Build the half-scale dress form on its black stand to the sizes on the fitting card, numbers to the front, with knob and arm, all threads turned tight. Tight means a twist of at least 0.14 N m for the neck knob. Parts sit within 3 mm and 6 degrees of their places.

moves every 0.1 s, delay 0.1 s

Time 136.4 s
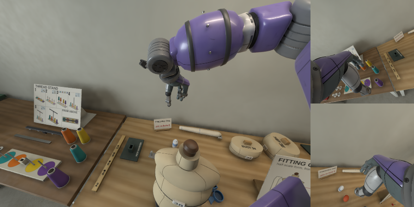C536 R525572350501600501571499570052t515513624i523580626m506580625r490540566e578508307 L394554281500600500506500400066t515494625i524413625m506412625r490460566e382529187

R551539525500487500500e550547487
R551538525500486501500e547545481
R551538525500487500500 Le500500500
R551538525500487500500e533533476
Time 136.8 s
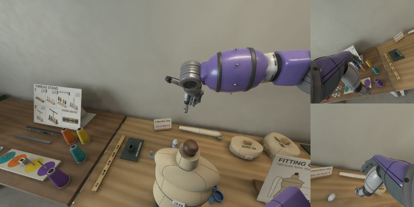C536 R546587360500600501557499582052t515513624i523580626m506580625r490540566e597525299 L395553280500600500506500400066t515494625i524413625m506412625r490460566e382529187

R548536525501486501500
R551543524499487500500
R548539525500487500500
R547543524500488500500
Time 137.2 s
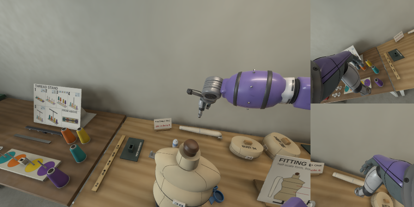C536 R566603370500600499540500591052t515513624i523580626m506580625r490540566e605535293 L395553280500600500506500400066t515494625i524413625m506412625r490460566e381529187

R546547523501490501500
R543551522501491501500
R538554520501493500500e486520515
R528556516500495500500
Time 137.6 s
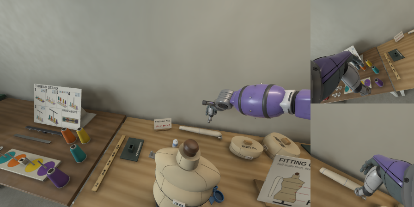C536 R584623379500600499526501596052t515513624i523580626m506580625r490540566e603541295 L395554280500600500506500400066t515494625i524413625m506412625r490460566e381529187

R517556511
R506544507501499501500
R500530503
R498515502
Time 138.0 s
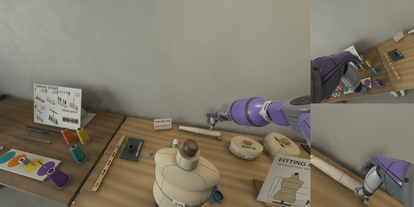C536 R591644383500600499523501597052t515513624i523580626m506580625r490540566e595550301 L394554281500600500506500400066t515494625i524413625m506412625r490460566e382529187

hold
hold
hold
hold
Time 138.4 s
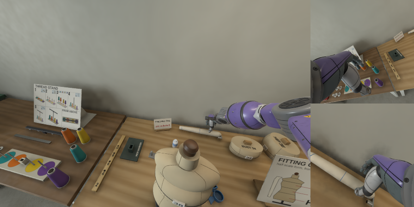C536 R591646383500600499523501597052t515513624i523580626m506580625r490540566e594551302 L394554281500600500506500400066t515494625i524413625m506412625r490460566e382529187

R500500500
R500504500t500502501i500499500m500499500
R500512500t501510499i500495499m500495499r500501499
R499520500t500502500i500498500m500498500r500500501
R500525501t500508499i500495499m500496499r500501500
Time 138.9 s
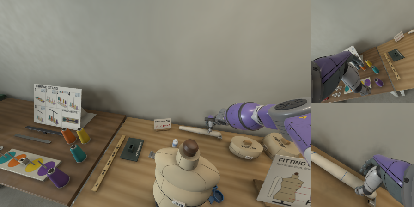C536 R591651383500600499523501597043t515519624i523577625m506577625r490540565e592554303 L394554281500600500506500400066t515494625i524413625m506412625r490460566e381529187

R500524501501500499500t500498500i500501500m500500501r500500501
R500519500
R501512500
hold
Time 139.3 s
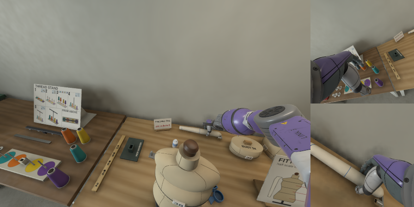C536 R591658383500600500523500597045t515517624i523577625m506577626r490540566e587561304 L394554281500600500506500400066t515494625i524413625m506412625r490460566e382529187

hold
hold
Rt500502500i500498500m500496499
R500500500t500508500i500492500m500494499
Rt500509500i500490500
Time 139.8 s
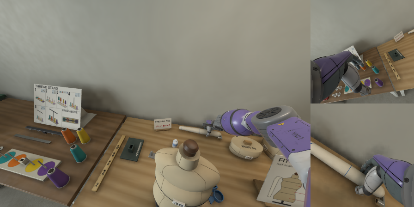C536 R591659383500600500523500597040t515519624i523575625m506574625r490540566e587561304 L394554281500600500506500400066t515494625i524413625m506412625r490460566e382529187

Rt500503500i500495500m500496500
Rt500497500i500501500m500496500
Ri500501500m500496500
Rt501513498i499493499m500496499r500500499
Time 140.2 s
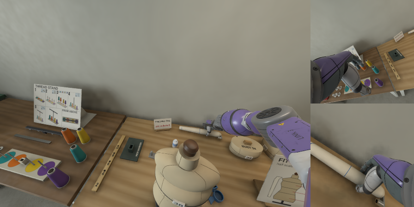C536 R591659383500600500523500597035t515520624i524571625m506569625r490540566e587561304 L394554281500600500506500400066t515494625i524413625m506412625r490460566e382529187

Rt502527493i499486497m500490496r500500497
R500498500t503536487i498482494m500485493
R500489500r500500497
R500476500t503534487i498481494m499483493r500500497
